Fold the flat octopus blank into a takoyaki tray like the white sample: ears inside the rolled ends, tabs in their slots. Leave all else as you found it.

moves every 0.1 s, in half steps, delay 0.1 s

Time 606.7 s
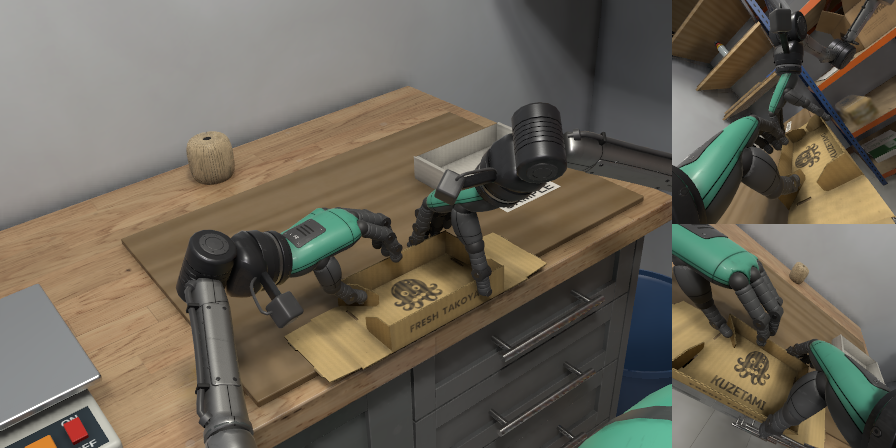C532 R524635437493600497444499583096t515486622i521610622m504607625r487606622l472602603e622616423 L501631431548581534434559453048t515485624i521422625m504422625r487422622l472420609e482619328

L499502512t500498500
Rt500507502 L499500492t500499500
L495496471r500501500l500501500
L491478455500498498500t499498500i500501500r500503500l500503500
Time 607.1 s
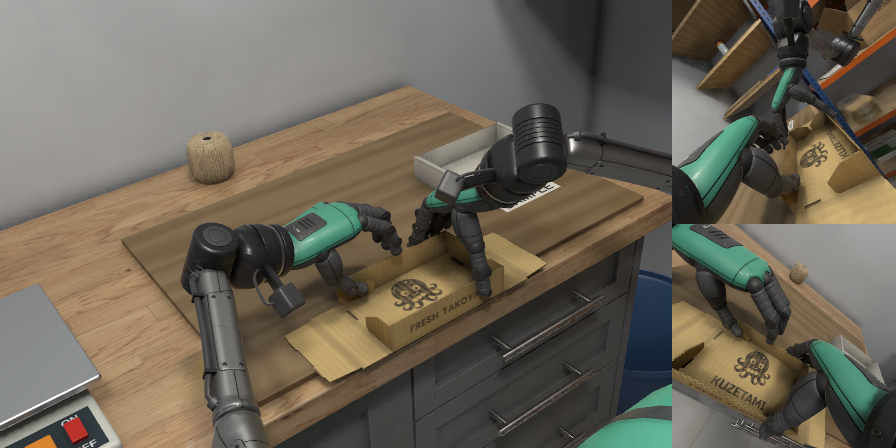C532 R524635437493600497444499583096t515485622i521610623m504607624r487606622l472602603e622616423 L501632432548581534434559453046t516483625i521422625m504422625r487422622l472420609e481620327

L490452447502494496500t500493499i500503500m500502500
L492454457t500487498i500507499m500504499
L496476477t501483497i500509499m500506499
L500494496t500505500i500499500m500501500
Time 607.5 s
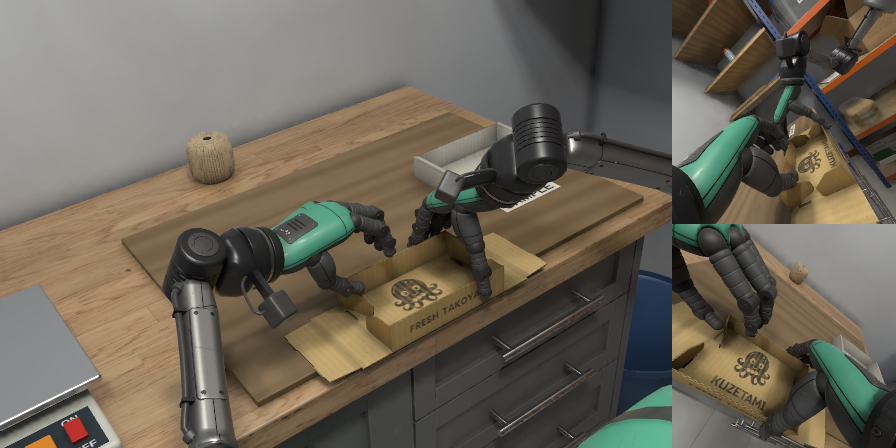C532 R524635437493600497444499583096t515486622i521610622m504607624r487606622l472602603e622616423 L499624423548580537437560452032t515474623i521427625m504425625r487424622l472423609e477621318

Lt499510502i500496501m500499501
Lt499511502
hold
L495500491500498502500t500499500i500501500r500503500l500503500
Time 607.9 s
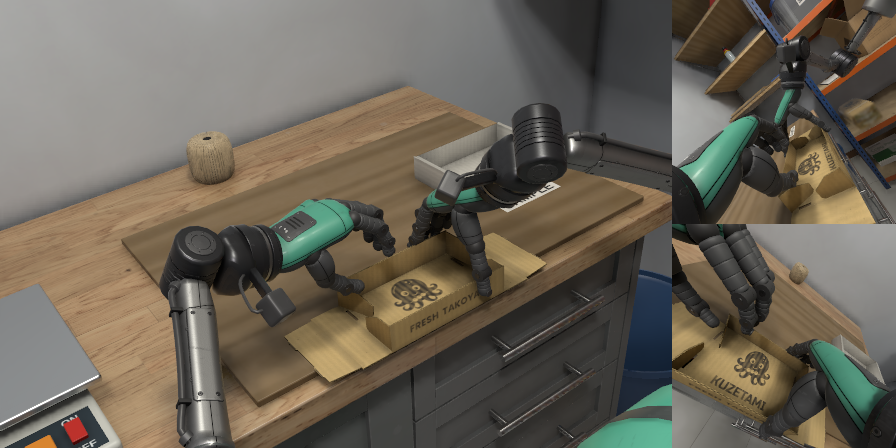C532 R524635437493600497444499583096t515485622i521610623m504607624r487606622l472602603e622616423 L499624423548580536437560452040t515480624i521425626m504426625r487424622l472423609e477621318

L481502454495496506500t501494499i500503499m500501499e479494450
L466506422493494507500t500497500i500503500m500503500r500503500e472490419
L462514424493496507500t500497500m500501500r500502500l500502500
L466520442493498505500t500496499i500502500m500501500r500503500l500503500
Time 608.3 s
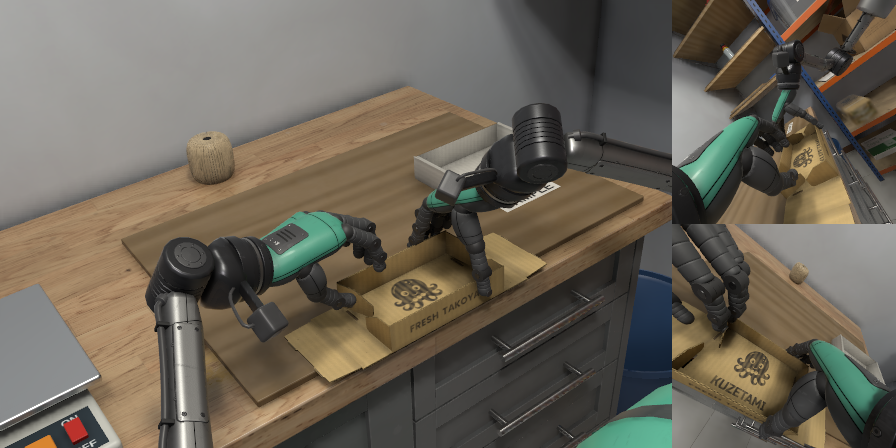C532 R524635437493600497444499583096t515485622i521610623m504607624r487606622l472602603e622616423 L494625412543583536436556448035t515477624i521428625m504427625r487428622l472426609e473619305

L471524453493498505500t500501500i500501500
L470528457495498506500t500497500i500502500m500501500r500503500l500503500
L470550461495498506500t500500501i500502500m500502500
L471566469496496504500t500498500i500503500m500504500
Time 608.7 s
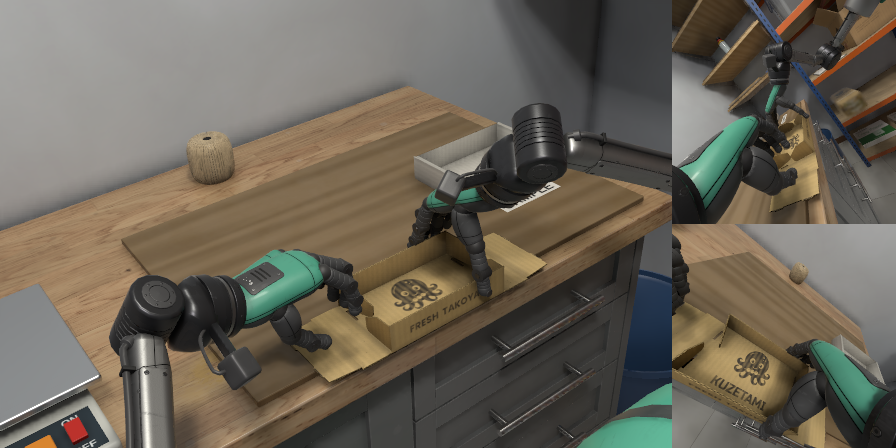C532 R524635437493600497444499583096t515485622i521610623m504607624r487606622l472602603e622616423 L487631402539586533434552445031t515475624i521430625m504428625r488431622l472429609e472619296

L484556484498496502500t500498500m500501500
L498534498500496500500t500493499i500504500m500501500
L511514509t500499500i500501500
L519504514t500503500m500502500
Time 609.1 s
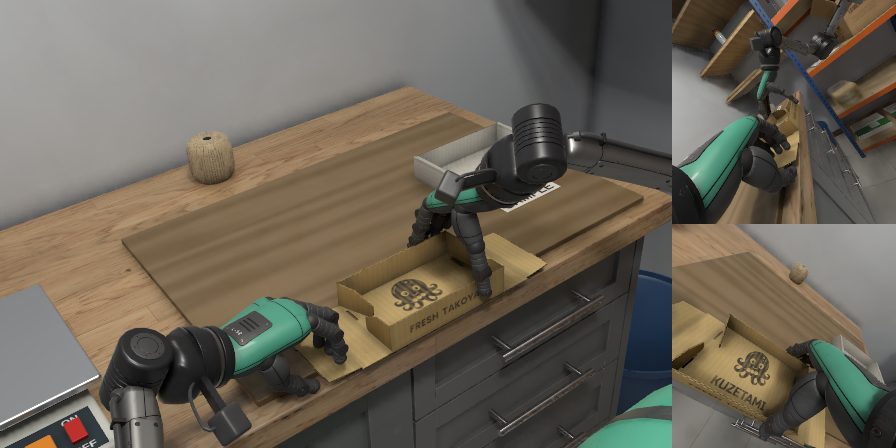C532 R524635437493600497444499583096t515485622i521610623m504607624r487606622l472602603e622616423 L485641399538586534436551442023t515470624i521434625m504430625r488432622l472430609e474622293

L522498518
L522496518m500502500r500501500l500501500e497498510
L516486516502502498500t500498500i500502500m500499500r500505500l500505500
L511476511502504496500t500495499i500503499m500499500
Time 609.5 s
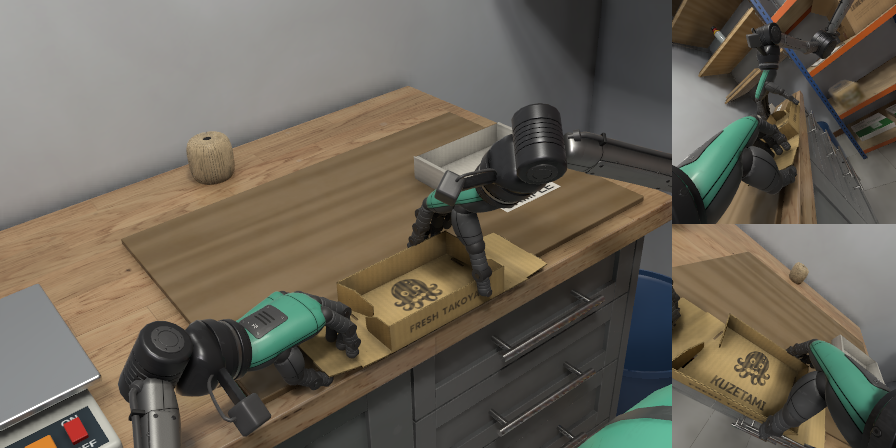C532 R524635437493600497444499583096t515485622i521610623m504607624r487606622l472602603e621616423 L489640402538586533436550442026t515474624i521433625m504432625r488432622l472430609e473622296

L509466511507506493500t500493499i500503499m500500499
L511464513509508491500t500496500m500501500r500502500
L512466519509510489500t500497500
L514468524509510489500t500496499i500501500m500501500l500501500
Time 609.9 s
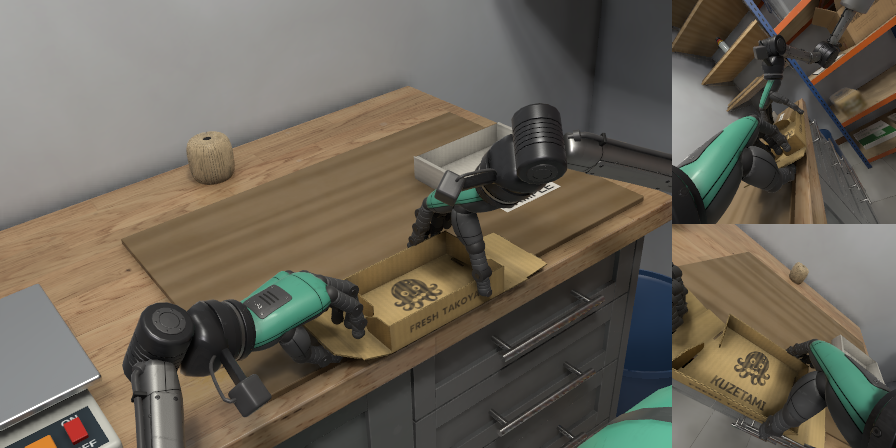C532 R524635437493600497444499583096t515485622i521610623m504607624r487606622l472602603e622616423 L491633405544583536436556448020t516470624i521436624m504432625r488437622l472435609e474622300

L515472530507510491500i500502500m500502500r500501500l500502500
L517476534505508492500t500496499
L518482536505506494500r500501500
L519488532502506496500i500501500m500501500r500501500l501501500
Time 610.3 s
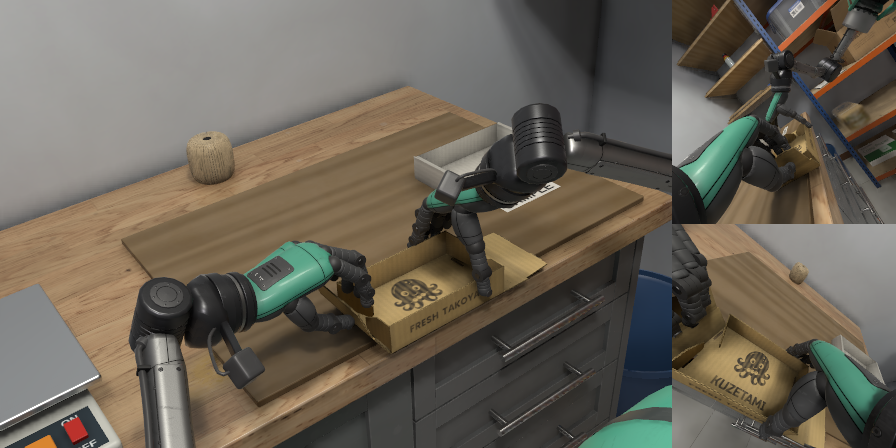C532 R524635437493600497444499583096t515485622i521610623m504607624r487606622l472602603e621616423 L495627411552578536437563455016t516467623i521438624m504434625r488438622l472436609e476623309

L517492530t500498500i500501500r500501500
L510494521t499506502i500497501r500496500l500496500
L482498498t498507502l500497500
L452500475l500497500
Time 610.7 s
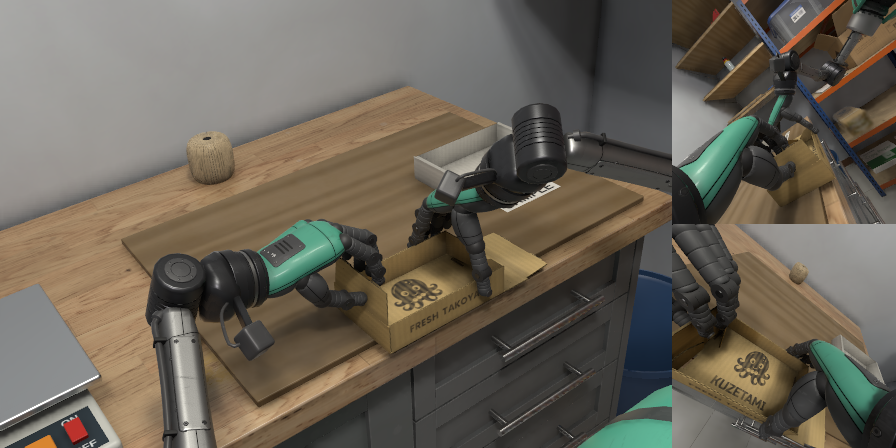C532 R524635437493600497444499583096t515485622i521610623m504607624r487606622l472602603e621616423 L496626416553577535436564457020t516471625i521436625m504435625r488436622l473434609e477622314

L436498459495500508500t499503500e481478474
L434500455490500517500t500499500e475468473
L430502454488500521500e476466475
L432512455486500519500t500498500e482472480
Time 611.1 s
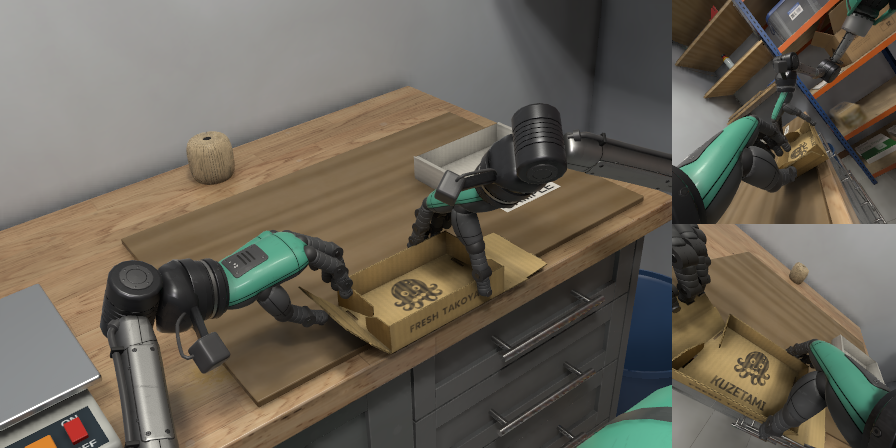C532 R524635437493600497444499583096t515485622i521610623m504607624r487606622l472602603e621616423 L484626408547582532432557454023t515473625i521436625m504435625r488435622l473433609e472617309

L455530469488500517500
L481544488491500513500
L496532498
L500510502
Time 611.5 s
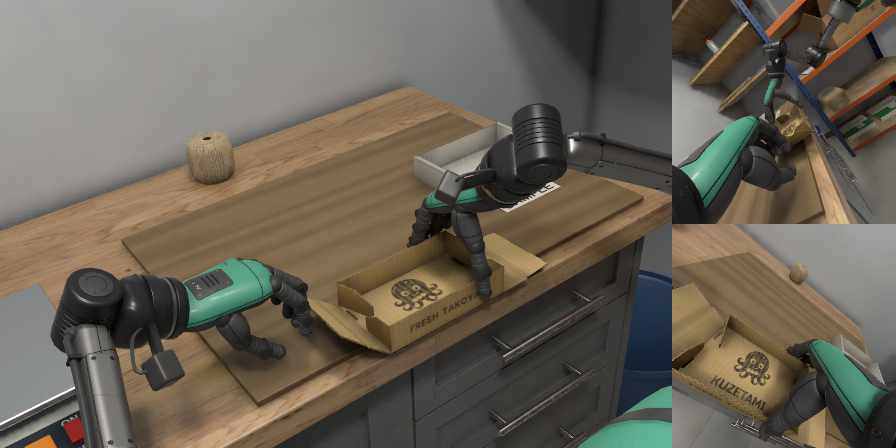C532 R524635437493600497444499583096t515485622i521610623m504607624r487606622l472602603e622616423 L476633402538589526426546450021t515471625i521436625m504435625r488435622l473433609e471616307

hold
hold
L524500517m500501500r500501500
L547498531502500496500
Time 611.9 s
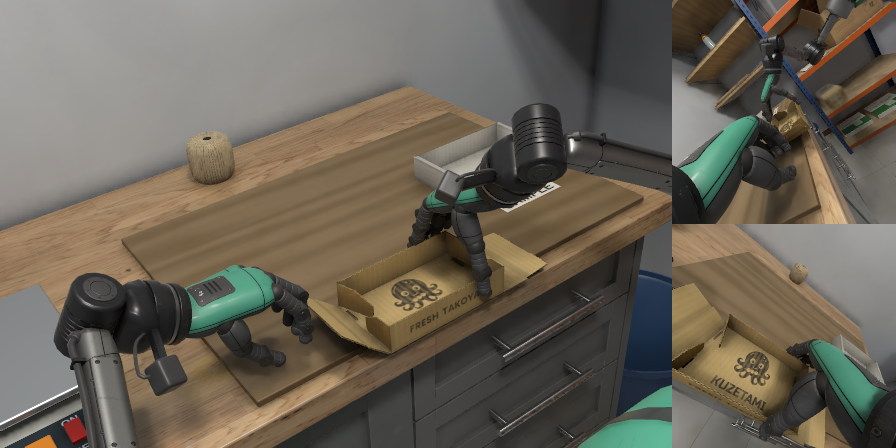C532 R524635437493600497444499583096t515485622i521610623m504607624r487606622l472602603e621616423 L477633403538589526426546450021t515471625i521436625m504435625r488435622l473433609e472616307

L558490538505500494500
L555480536505500492500m500500501
L551478533
L545482531
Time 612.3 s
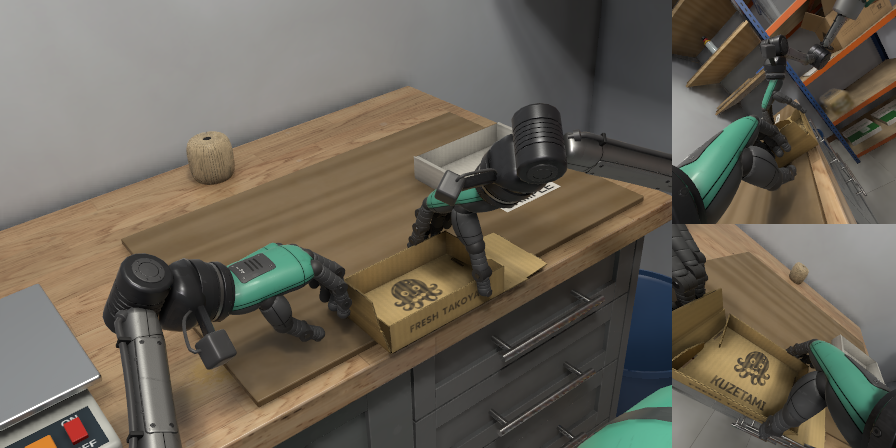C532 R524635437493600497444499583096t515485622i521610623m504607624r487606622l472602603e621616423 L489630411542587528428550452020t515471625i521436625m504436625r488436622l473433609e474618312

L541492526498500504500
L536504524495500508500e502492516
L528512521491500513500
L524520517486500521500
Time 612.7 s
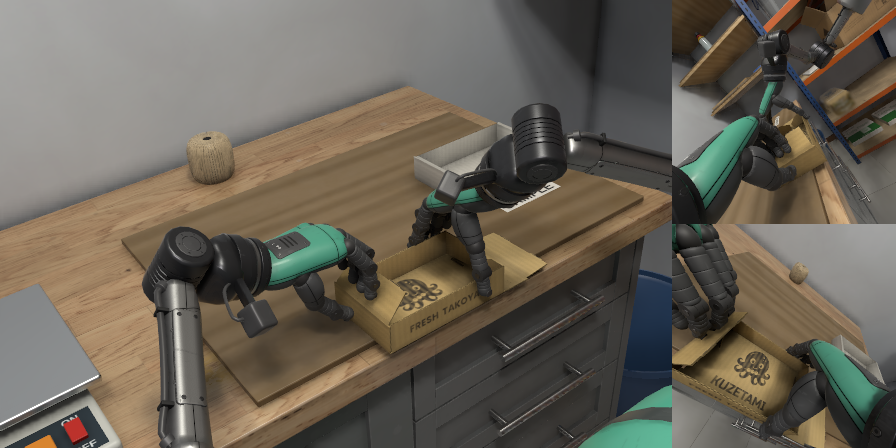C532 R524635437493600497444499583096t515485622i521610623m504607624r487606622l472602603e622616423 L496630416537590525426544450019t515471625i521438625m504438625r488436622l473433609e474617316

L521524512483500526500m500497501
L513524509481500530500
L507520507479500532500
L506520505476500534500
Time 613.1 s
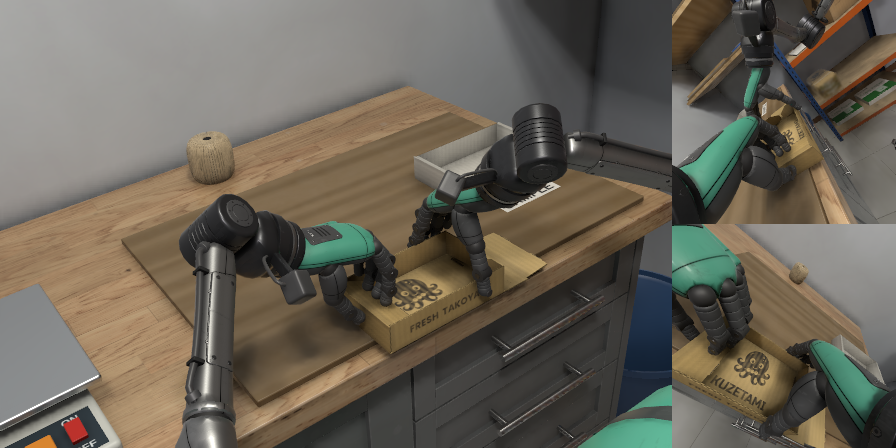C532 R524635437493600497444499583096t515485622i521610623m504607624r487606622l472602603e622616423 L498634417518598512419522445021t515471625i521436625m504435625r488436622l473433609e474612321

L504520502476500534500t500499499
L500516500479500532500i500501500
L496510498481500526500
L496506498486500519500m500502500
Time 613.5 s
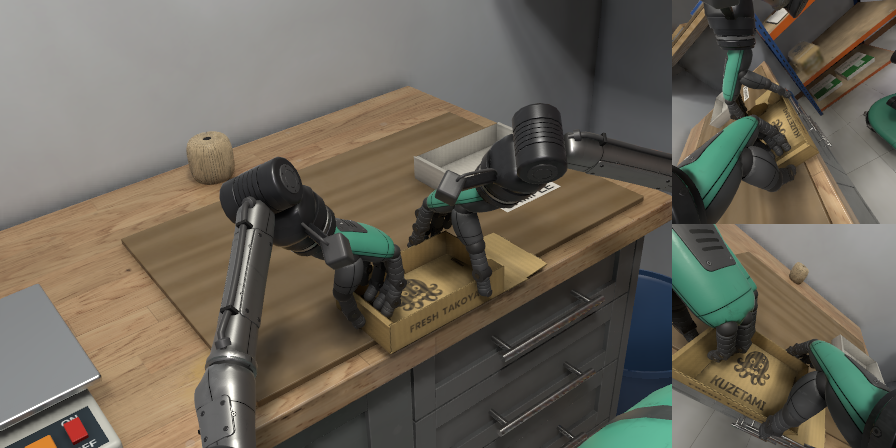C532 R524635437493600497444499583096t515485622i521610623m504607624r487606622l472602603e621616423 L498636417496600497417495444021t515470624i521435625m504434626r488436622l473433609e475607327

L496502498493500509500
L496502500498500504500
hold
Lt500499501r500504500l500503500
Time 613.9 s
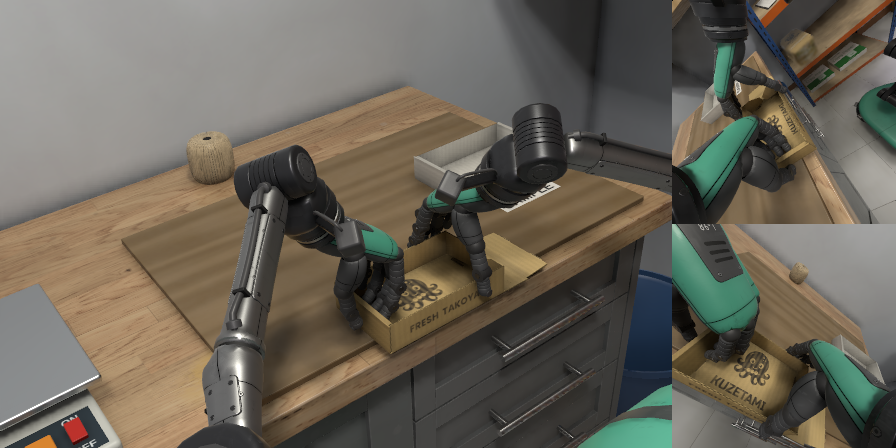C532 R524635437493600497444499583096t515485622i521610623m504607624r487606622l472602603e622616423 L498637417491599494418490444020t515470624i521435626m504435626r488436622l473433609e475606329

Lt500496501r500506500l500505500
Lt500496500r500506500l500505500
Lt500494500r500500499l500505500
Lt500494500l500505500
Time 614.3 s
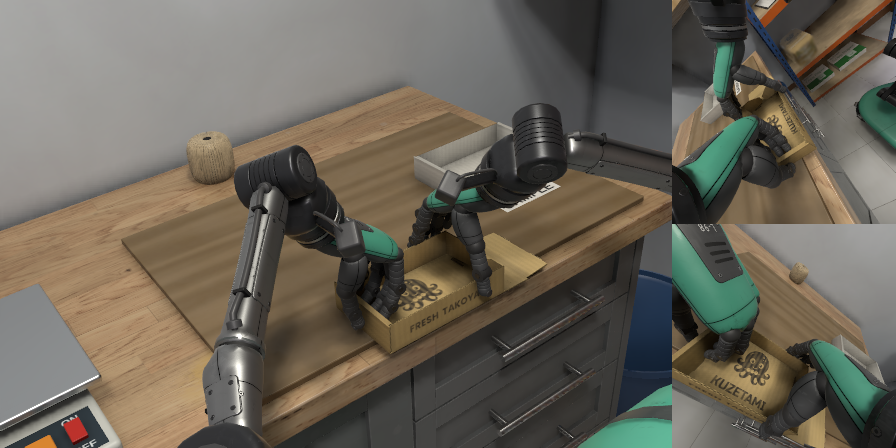C532 R524635437493600497444499583096t515485622i521610623m504607624r487606622l472602603e622616423 L498637417491599494417490444015t515466625i521436625m504436626r487439622l473439609e475606329

Lt500495500l500505500
Lt500495498i500503499m500503499r500502499l500499500
L500500500t501487495i500509498m500506498
Lt502478490i499513496m500508497r500504499
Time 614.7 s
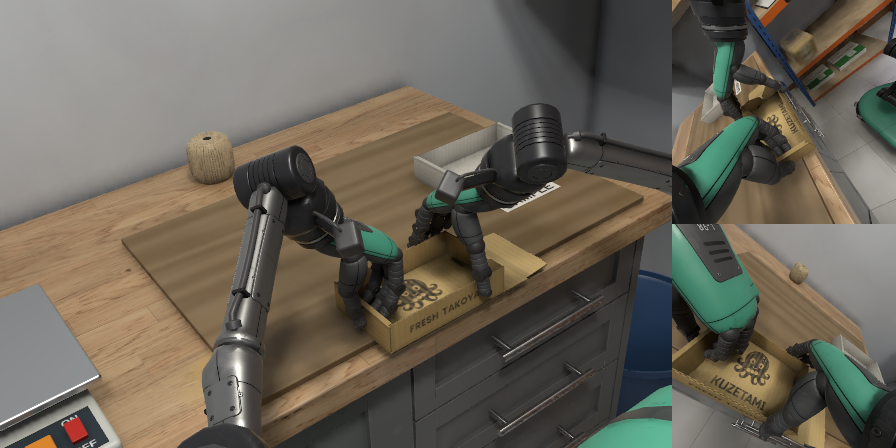C532 R524635437493600497444499583096t515485622i521610623m504607624r487606622l472602603e622616423 L497637417491599494418490444008t515462624i521439625m504438625r487439621l473440609e475606328

Lt503477490i499513496m500507497
Lt503478490m500506498l500501500
hold
Lr501502500
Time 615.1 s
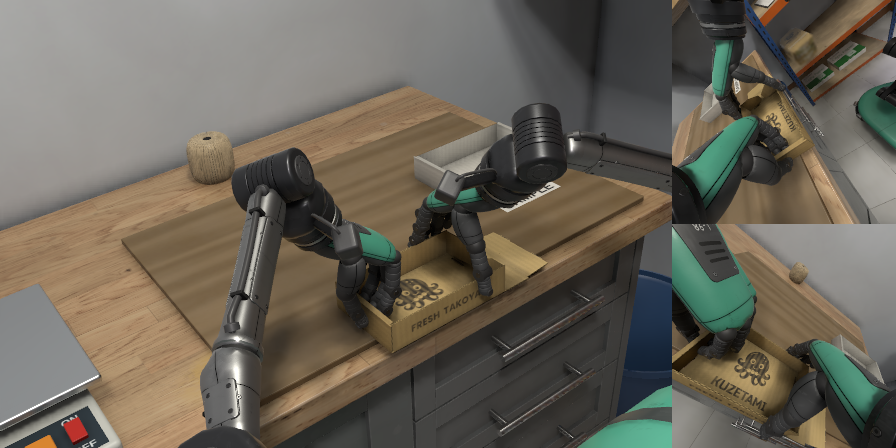C532 R524635437493600497444499583096t514485622i521610623m504607624r487606622l472602603e622616423 L497637416491599494418489444002t515458623i521442624m504441624r488441621l473441609e475606328

Lt502481492
hold
Lr500502499
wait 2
L504504502
L504512502
L504518502
L502526502
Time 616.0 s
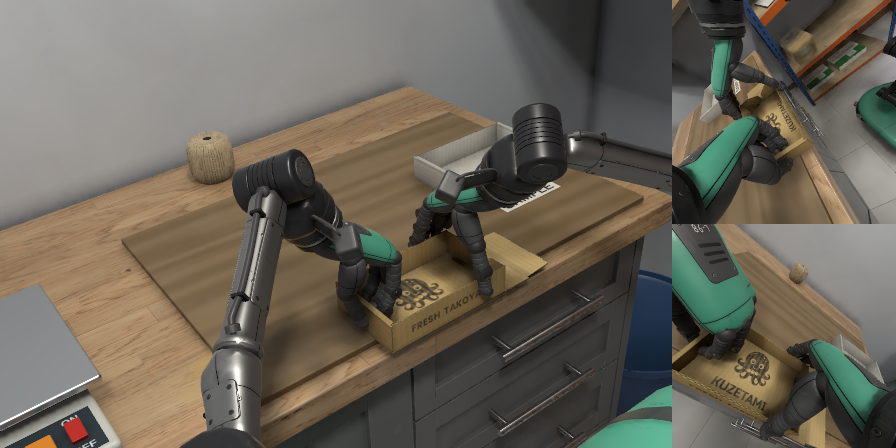C532 R524635437493600497445499583096t514485622i521610622m504607624r487606622l472602603e622616423 L497638416491599495418490444002t515459623i521442624m504442624r488442621l473441609e475606328

Rt502507502 L502532502
L502536502t503480491r500501500
Rt502506502i500496501r501499500 L502532502
Rt501504501m500500501
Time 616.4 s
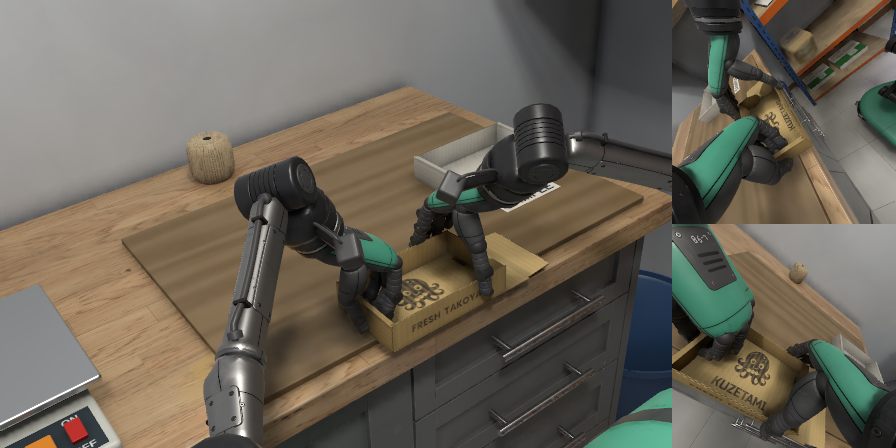C532 R524635437493600497445499583096t514486622i521610622m504607624r487606622l472602603e622616423 L497639417491600496418490444001t515459623i521443623m504442623r488442621l473441609e475607328

Rt501503501m500501500
Ri500496502
Rt501502501r500499500 Lt502484493i500505498
Rt501502501 L500518502t501494498i500502500m500501500e498498500
Rt501506502r500498501 L500508502t500501500i500499500m500499500r500499500l500499500
Rt502508502m500499500r500497501 L500500500i500498500m500498500r500498500l500498500
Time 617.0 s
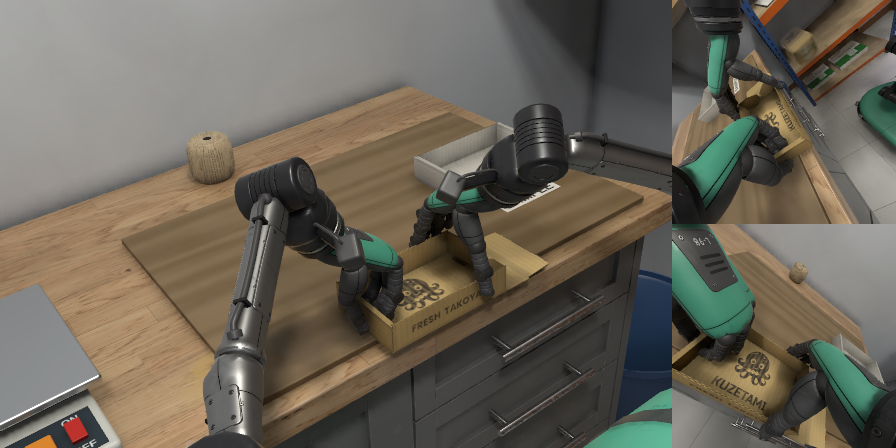C532 R524635437493600497445499583096t514484622i521610622m504608624r487606622l472602603e622616423 L498639417492600495418490444003t515461623i521444623m504443623r488442621l473441609e475606328

Rt502507502r500498501 L500488500i500499500m500499500r500499500l500499500
L498460500503500494500i500499500m500499500r500499500l500499500
Rt501507502 L494434499507500491500t500503500i500496501m500496501r500496500l500496500
L486442495507500489500t500509500i500492501m500494501r500493501l500492500
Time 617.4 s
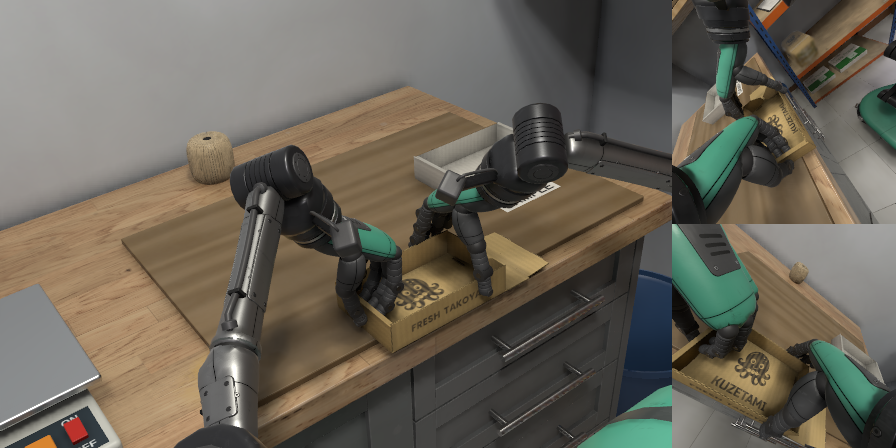C532 R524635437493600497444499583096t515486622i521610622m504607624r487606622l472602603e622616423 L497632417495600497417494444007t515463623i521441623m504440624r488440621l473438609e474604328

L479464492507500489500t500510500i500492501m500495501
Rt501506502 L479492492t500507501i500495501m500496501
Rt501504501r500499500 L485506494i500499501r500498500l499499500
Rt501503501m500501500 L492516497
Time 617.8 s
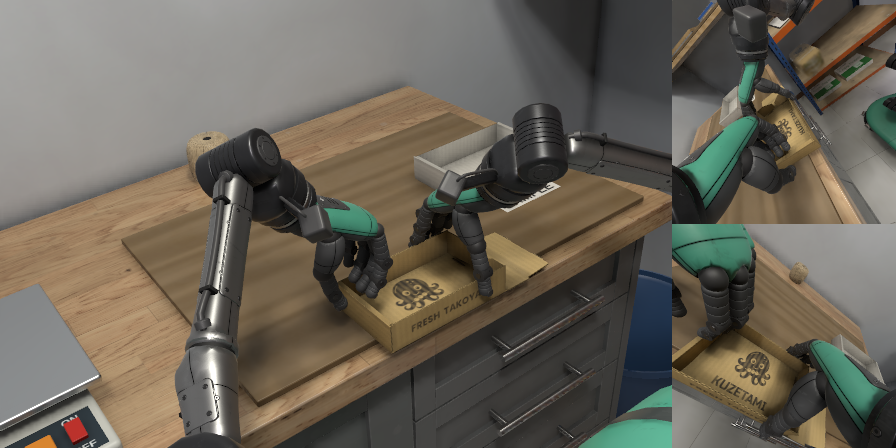C532 R524635437494600497444499583096t515485622i520610622m504607624r487606622l472602603e622616423 L494628415500600500417500444024t515473624i521433625m504434625r488434621l473431609e473604325

L498520500
Rt501502501 L500522500
Rt500506502m500499500r501498501 L500524500
Rt500508503 L498524500
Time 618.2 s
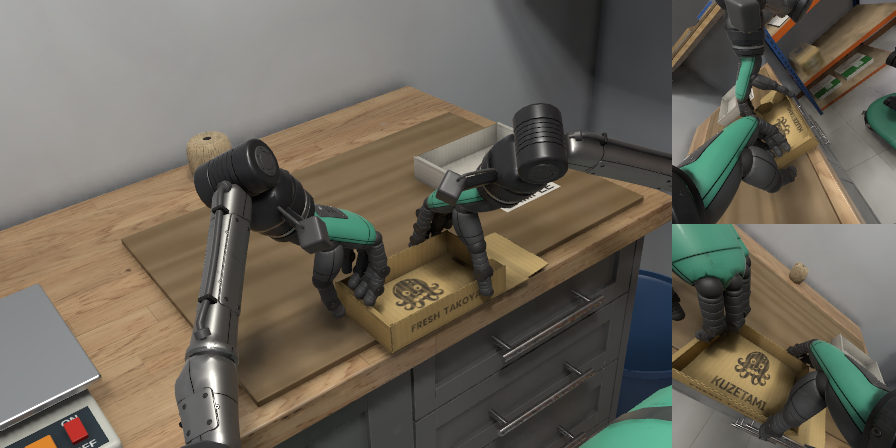C532 R524635437493600497444499583096t515485622i521610622m504608624r487606622l472602603e622616423 L494630415500600501417501444022t515473624i521435625m504436624r488433621l472431609e473605325

L496524500498500500500m500497502
Rt500507502r500498500 Li501498501m500496503
Rt501506501r500499500
Rt500504501i500497501l500498501 L496518498t500501500i500495502m500493504r500499500l500499500
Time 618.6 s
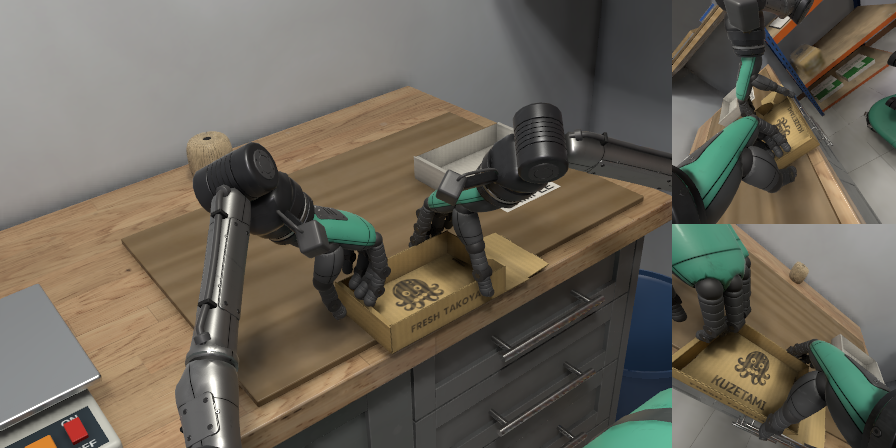C532 R524635437494600497444499583096t515485622i521610622m504607624r487606622l472602603e621616423 L494630415501600502417502444022t515473624i521436624m504437623r488433621l472431609e473606324

R498504500t500501500i500499500l500500501 L496502500494500503500m500492504
R498502500t500497499i500502499m500502499r500502499l500502499 L498486502493502505500t500503500i500493502m500490504r500497500l500497500
R498500500t500497499m500503499r500503499l500503498 L505480507493502507500t500503500i500494501m500490503r500497500l500497500
R500496498t500497498i500504498m500504498r500504498l500504498 L513480507495500510500t500501500i500500499m500496501r500499500l500499500
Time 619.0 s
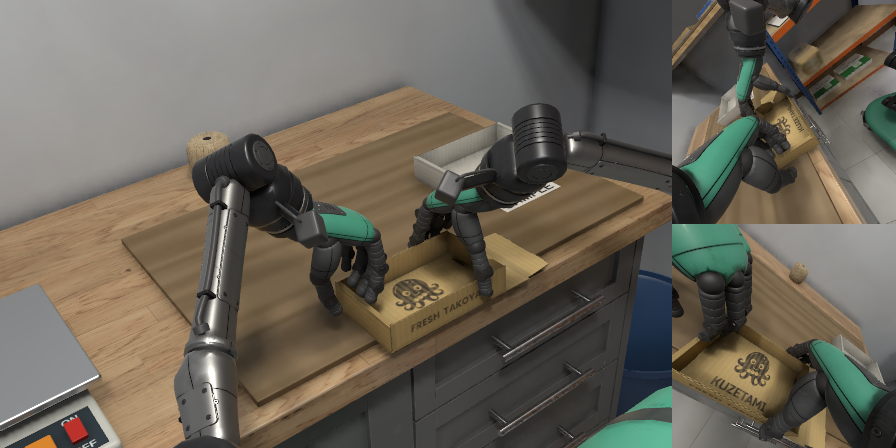C532 R524635437494600497444499583096t515483621i520611622m504609624r487608621l472603603e621616423 L494628416498600498417498445033t515475625i521429627m504427627r488430621l472429609e474604327

R500486498t500497498i500505497m500504498r500504498l500504498 L513488507497500508500t500503500i500499499m500500498r500497500l500497500
R500478498t500499499i500504498m500502499r500502499l500501499 L513496507498500504500t500502500i500501499m500503498r500499500l500498500
R502474498508494501500t500495497i501508495m500506496r500506496l500507495 L509500507498500502500t500505500i500496500m500499499r500495500l500495500
R506472497516488504500t500497498i501507496m500503498r500505497l500506495 L509500507498500504500t501502500i500498500m500500499r500498500l500498500
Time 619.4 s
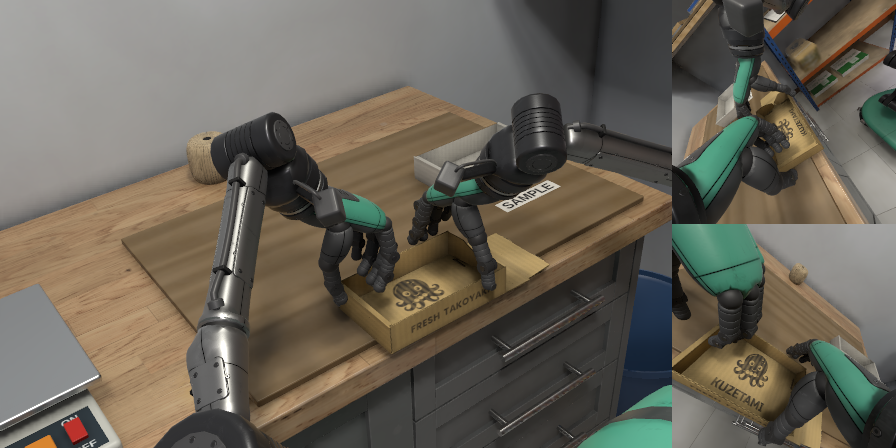C532 R524631436494600498443498582096t515479619i520613621m504613621r487612619l472608600e621615423 L496627417495600496417494444035t514478624i521428626m504427626r488428621l473425609e475602329

R511472495522484504500t500499499l500504497 L512500505498500504500t501505500i500495500m500496500r500495500l500495500
R511474495520482504500t500502501i500497501m500497502r500497502l500498501 L514500505t500502500i500498500m500499500r500499500l500499500
R509480495514476503500t500503502i500496501m501500500 L511502507498500502500t500505500i500495500m500495500r500495500l500495500
R507488495506470505500t500506502i500491503m500499500r500494504l500495504 L507508507498500504500t500502500i500499500m500498500r500498500l500499500
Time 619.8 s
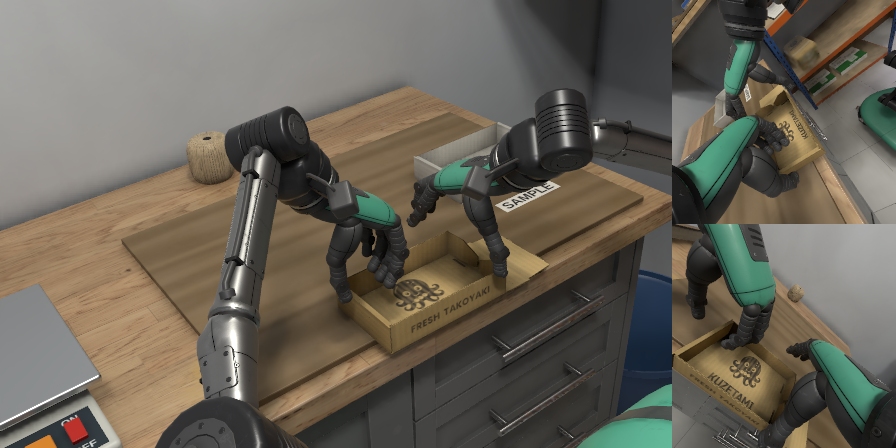C532 R526626436490599510433486573096t515479618i521609623m504614621r487613618l472610598e626613424 L498627418493600495417491445043t515482624i521424626m504424626r488424621l473421609e476602332

R506494497502466504500t500501500i500499500m500498501r500498501l500497502 L506532505t500506500i500495500m500494500r500494500l500495500e500504498
R508494499500466504500t500505503i500499501m500493505r500494502l500495503 L504556500t500502500i500498500m500498500r500498500l500498500
R508496497500464504500t500504503m500491505r500494501l500496503e538492500 L500558498t500505500i500495500m500495500r500496500l500495500
R508496497502464504500t500506503i500498501m500494503e538490500 L498544498m500497500r500497500
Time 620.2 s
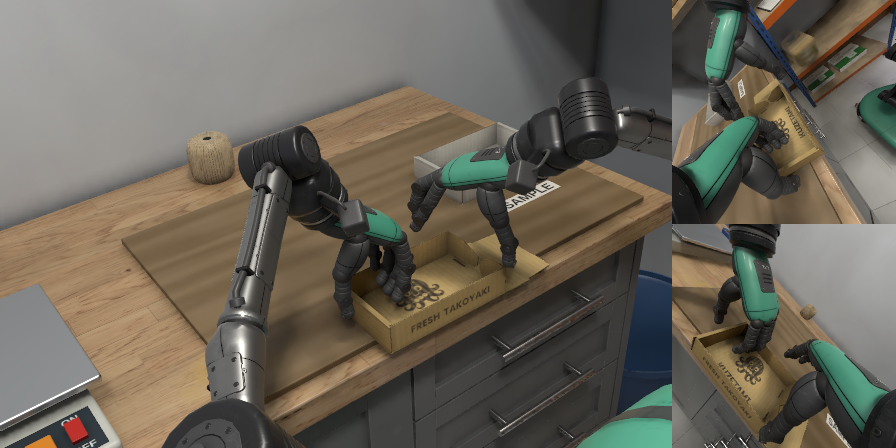C532 R527625435485599508417483553096t515484621i521604625m504608625r487606621l472605602e634612425 L499636419491599494417489445052t515487625i521420626m504419625r488419621l473417610e476604331

R510496497502466504500t500506502i500496500m500495500r500495501 L498530498
R514498499500466504500t500507502i500494501m500495500r500494501l501497502 L498522498
R516500502500466504500t500509502i501498500m500495500r500494500l501494503 L498520498
R514502501500466504500t500508501i501500499m500494501r500495500l500497502
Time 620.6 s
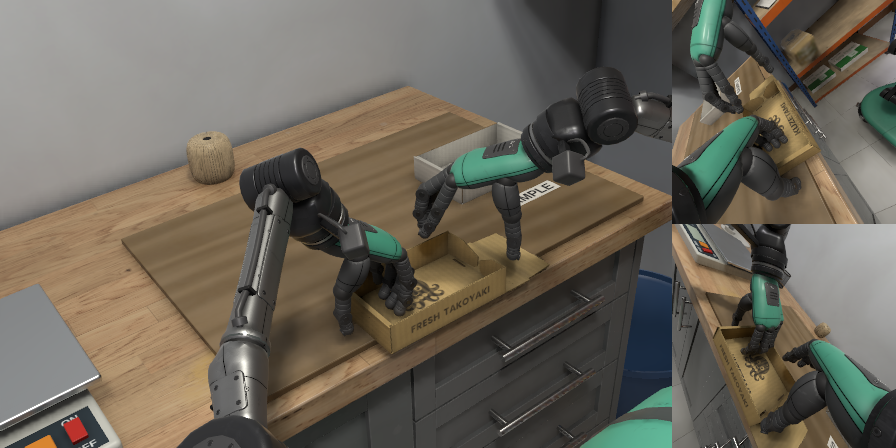C532 R530624435481598506407480530090t515493624i521595627m504601625r487599622l472600605e641611424 L499638419492600495417491445056t515489625i521419625m504418625r488417621l473414609e476606330

R516502504502464504500t500506500i500498498m500495500r500495500l500496502 Li500498500m500498500
R517498506502464504500t500506500i500498498m500493500r500495500l500496502
R521498508499466510500i500497498m500496500r500495500l500497502
R523500510497466514500t500505500i500494499m500494500r500495500l500495502 Li500497501m500497501
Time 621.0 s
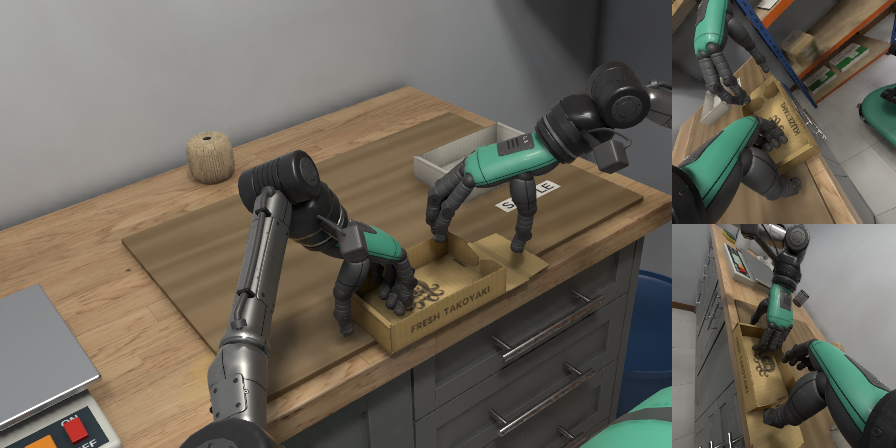C532 R533624435476597501403476506076t515501625i521591626m504594625r488593622l472594607e647611423 L499639419493600496417492445056t515489625i521418625m504418625r488417621l473414609e476606330

R525500513496464516500t500504500i500497500m500495500r500495500l500495502
R524500517496464518500t500506500i500495500m500493500r500493500l500495501
R524502519496464518500t500510500i500496500m500490500r500495500l500495500
R526504519496464516500t500511500i500494500m500493500r500493500l500494500 Li500496501m500497501
